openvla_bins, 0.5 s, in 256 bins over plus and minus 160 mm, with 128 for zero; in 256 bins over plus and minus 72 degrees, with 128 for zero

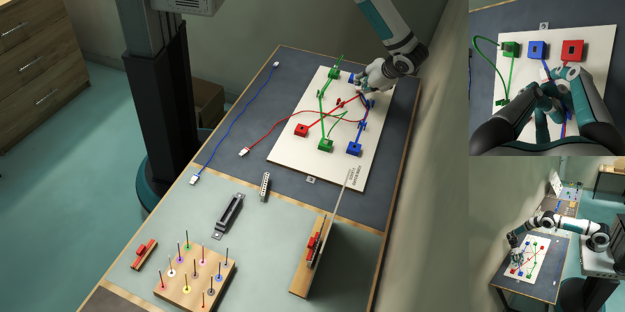R 445 -243 1238, -12 10 99, 16 98 -8, 20, tips 0 29 98, 21 -7 147, 6 -11 116, -5 -12 115, -21 -7 146. Base. Camera 1582, -1 -68 -73

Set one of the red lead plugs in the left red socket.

121 136 144 128 128 127 40 128 128 128 128 128 128 128 128 128 128 128 128 128 128 128 128 128 128
